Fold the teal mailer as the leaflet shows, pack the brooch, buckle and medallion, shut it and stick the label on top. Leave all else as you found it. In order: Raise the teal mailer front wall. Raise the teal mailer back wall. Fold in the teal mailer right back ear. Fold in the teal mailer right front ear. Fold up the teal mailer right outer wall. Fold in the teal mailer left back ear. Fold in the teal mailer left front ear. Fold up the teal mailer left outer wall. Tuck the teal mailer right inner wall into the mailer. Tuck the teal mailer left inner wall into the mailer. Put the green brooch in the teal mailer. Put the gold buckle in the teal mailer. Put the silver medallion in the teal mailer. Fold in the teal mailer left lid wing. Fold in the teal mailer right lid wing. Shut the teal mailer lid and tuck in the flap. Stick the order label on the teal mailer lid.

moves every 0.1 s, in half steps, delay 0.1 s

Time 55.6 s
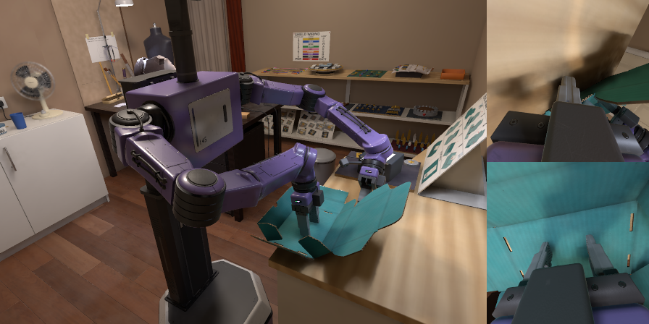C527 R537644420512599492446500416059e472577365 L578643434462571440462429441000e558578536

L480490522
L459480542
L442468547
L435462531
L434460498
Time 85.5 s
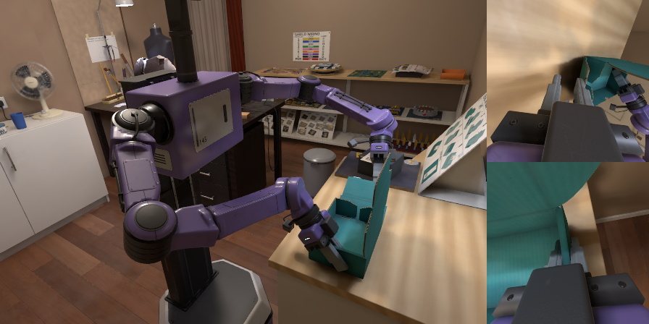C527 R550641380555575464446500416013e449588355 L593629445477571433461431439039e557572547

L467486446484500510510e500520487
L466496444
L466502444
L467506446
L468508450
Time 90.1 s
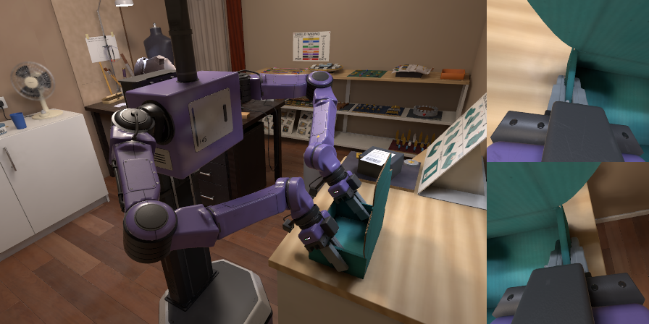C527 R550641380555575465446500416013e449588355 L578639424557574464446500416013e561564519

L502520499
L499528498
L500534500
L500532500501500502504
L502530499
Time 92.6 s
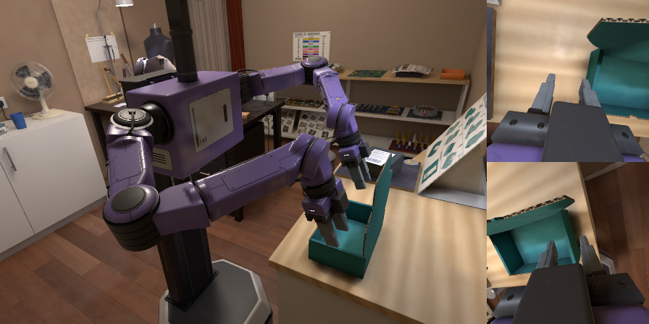C527 R543615378532594510435529430040e445576350 L583621445530593480443500418042e559552540

R498452465576522506500e479502495 L579494612511504513500
R498452463574522506500e484504497 L580494608512504515503
R498454463574522506500e489508499 L580494610511502513500
R498454465574522506500e496512501 L580492608509502514500
R499454466573522504500 L579492612509502514500
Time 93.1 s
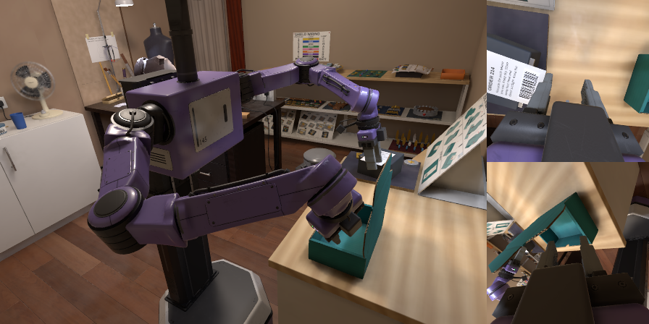C527 R543604369534575557423557471040e442577349 L602620471519597487441501419050e554555554

R500454468573522504500 L578492611511504513505
R500454468574522506500 L578494610510504511500
R497454467574522506500 L580494608510504511503e501504497
R499454466574522506500 L580494608511502513500e507508485
R500458468573522509500 L576496605511502513503e514506472
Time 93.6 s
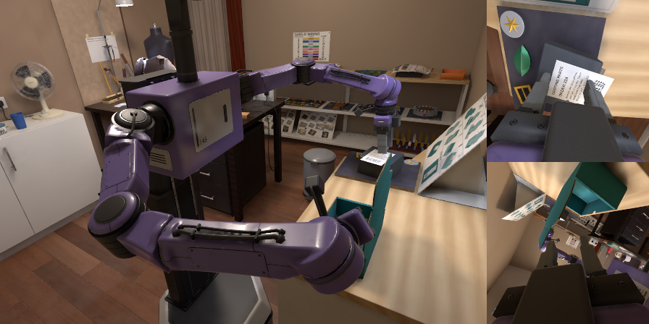C527 R542592361545533583420557521040e441581350 L621618497509599493438500421058e554555555

R504468473569520516500 L565510592510502509500e515510469
R509482482562518527500e494512502 L552522571506502506500
R518502496554512541500 L530522543506502504500
R523516505545506550500 L513510514
R518518509529502536500
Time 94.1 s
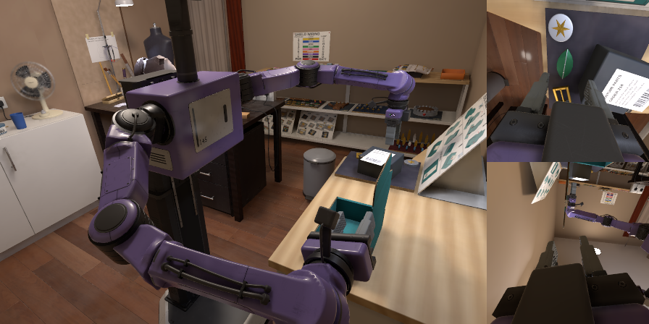C527 R544588357555501584418520554040e441583351 L633621514501600499437499423061e557557549

hold
R501504502 L500500500
hold
hold
hold
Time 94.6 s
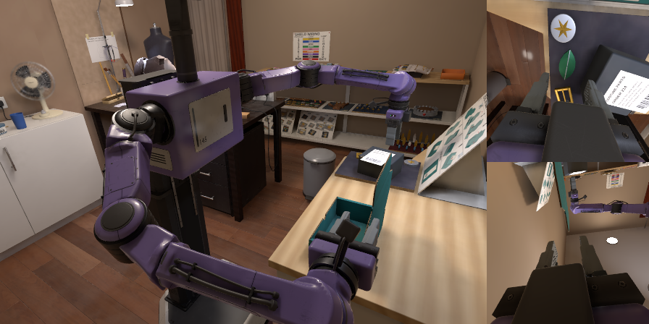C527 R546589358555499583417505555040e442583351 L633621514501600499437500423061e557557549

hold
R501500502 L499500503
R499498503
hold
hold
hold
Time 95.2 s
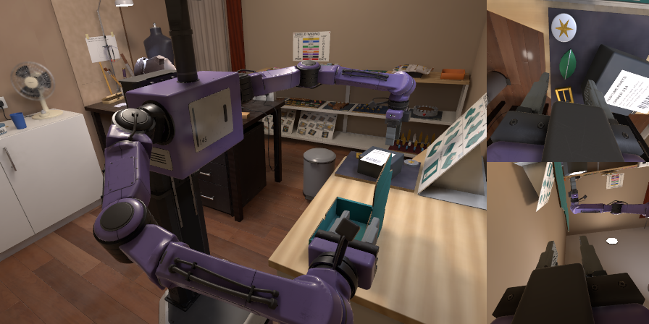C527 R546589358555500583417505555040e441583351 L633621514501600499437500423061e557557549

L502532499
L502564499500500500495
L503586501
R502502499501498502500 L502586499
R500500500 L500574500
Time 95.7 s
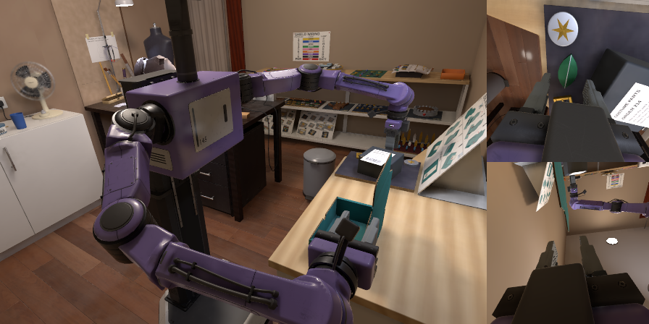C527 R546589358555500583417505555040e442583351 L634634514501600499437500422056e558562546

L500556500
L500530500
hold
hold
hold
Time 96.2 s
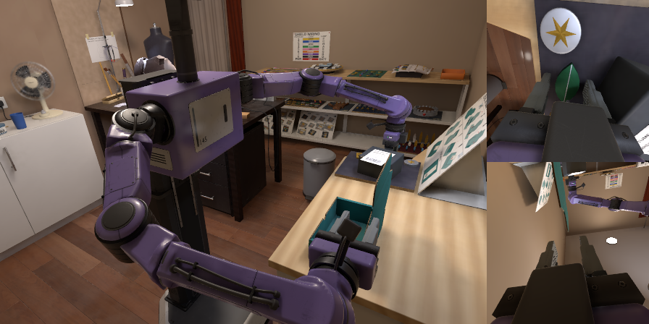C527 R546589358555500584416505555040e442583351 L634642514501600499437500422056e558565545

hold
L500500500500500500466
hold
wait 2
L499474498e495496510
L497430499e495478521
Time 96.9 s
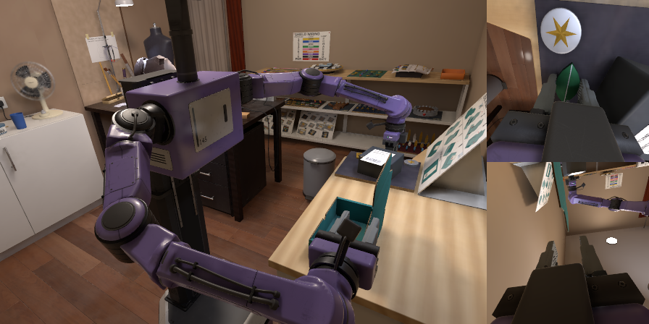C527 R546589358555500584416505555040e442583351 L634642514501600499437500422038e558564545

L498390501e491464524
L497372503
L497396503
L499442503
L500482500
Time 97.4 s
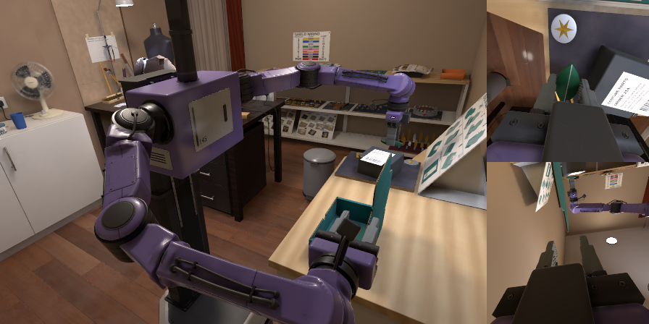C527 R546589358555500584416505555040e442583351 L633619514502600499437500423038e556556549

hold
hold
hold
hold
R500500500
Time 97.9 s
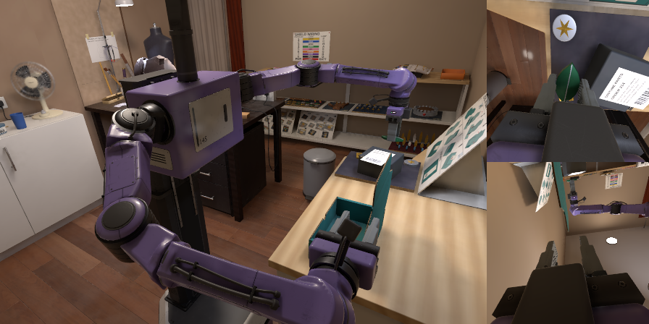C527 R546589358555500584416505555040e442583351 L633618514501600499437500423038e556556549

R500500500 L499500498
L499498498
L499498498
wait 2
L472500461500498500500
L441500421
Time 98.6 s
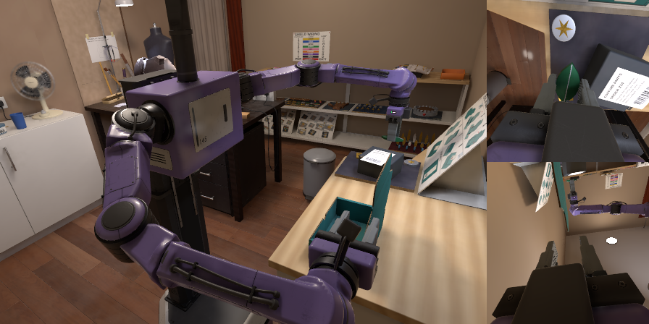C527 R546589358555500584416505555040e442583351 L633618514501600499437500422038e556556549

L421498394500498500500e492492513
L417498389498498501500e498492501
L420500390498496501500e504494488
L420500392e507488478
L420500392501496502500e509486470
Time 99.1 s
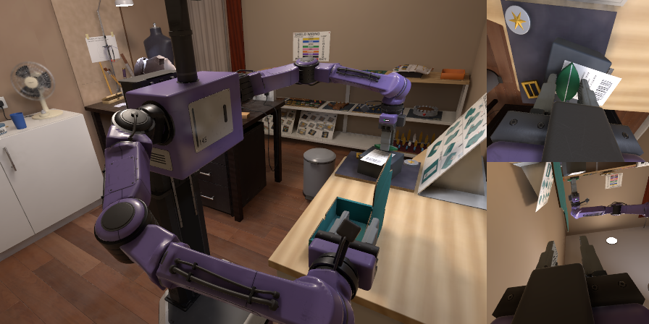C527 R546589358555500584416505555040e442583351 L615618490502600499439501421038e556554549

L420498390e512486460
L420500390498496501500e513488453
L420500390e513490447
L420500392498498501500e512484437
L420498392500498500500e511488428
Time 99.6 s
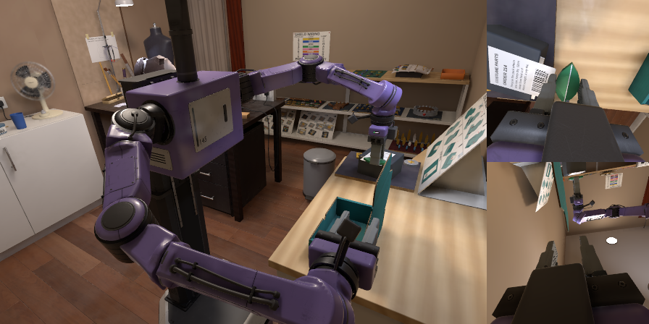C527 R546589358555500584416505555040e442583351 L597618464502600499441500419038e559550537

L422500389500496500500
L425500386
L429500385498498501500e499488405
L432498384498498501500e494496403
L434500383e487500401
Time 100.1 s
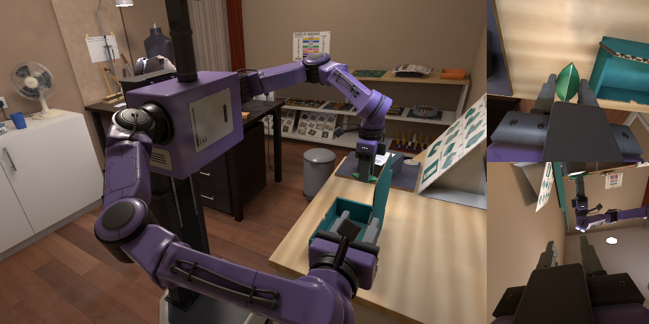C527 R546589358555500584416505555040e442583351 L579618438501600500443501418038e560548516

L434500383498498501500e481504395
L434500383497496499500e472504393
L436502389e466508395
L448520410e467516412
L463544435498498501500e473528435
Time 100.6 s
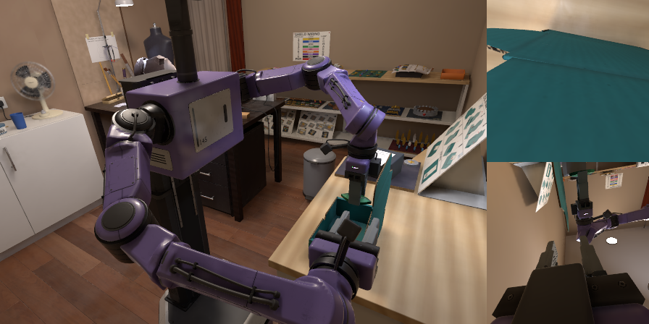C527 R546589358555500584416505555040e442583351 L563618411501600500445501417038e553549492

L484570465e485538463
L498586488e495546479
L506590500e499548492
L505584502e499548492
L503566501e500538494
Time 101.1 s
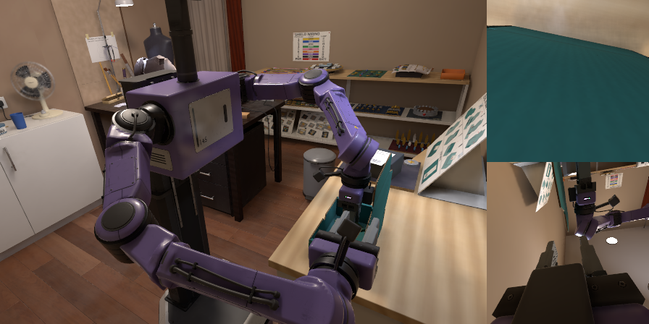C527 R546589358555500584416505555040e442583351 L560636404501600499446500416038e550559485

L500548500
L500526500
L501512502499500498510
R500500500 L503502501499500498509
hold
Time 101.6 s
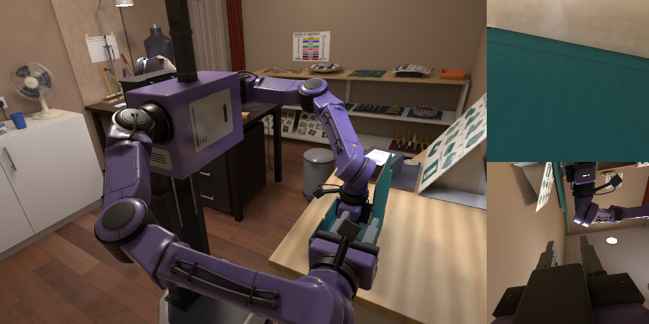C527 R546589358555500584416505555040e442583351 L560644405502600499446500416048e550563484

L500498500
R501500502 L500492500
L498458501
L499418503e507456514
L499388503e507446514
